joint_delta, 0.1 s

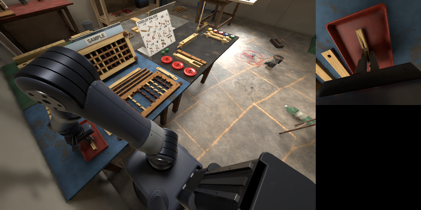R joints -33 37 99 0 44 37, 403 223 26, 0 0 -100, 7 100 0, 11. Torso joints 410. Base. Head -46 56. Camera -10 103 664, 39 -41 -83, -72 -69 0

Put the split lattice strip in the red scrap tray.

R499505502500492501489 B500500500
